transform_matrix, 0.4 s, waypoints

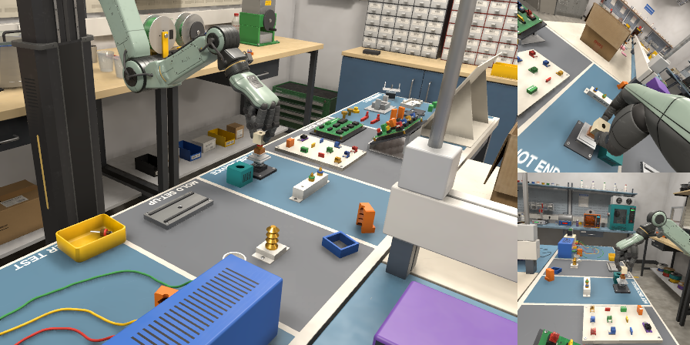R 665 -154 990, 0 0 -100, 96 -30 0, 8, tips 19 38 147, 21 75 149, 9 54 76, -13 52 67. Camera 1037 -1266 1412, -29 86 -41, 94 34 6
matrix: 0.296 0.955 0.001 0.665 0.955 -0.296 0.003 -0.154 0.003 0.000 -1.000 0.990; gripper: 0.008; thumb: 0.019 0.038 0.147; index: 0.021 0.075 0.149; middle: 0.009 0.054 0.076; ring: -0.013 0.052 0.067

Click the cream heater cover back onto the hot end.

matrix: 0.296 0.955 0.001 0.666 0.955 -0.296 0.000 -0.154 0.001 0.001 -1.000 0.985; gripper: 0.000; thumb: 0.025 0.081 0.126; index: 0.030 0.033 0.127; middle: 0.008 0.053 0.077
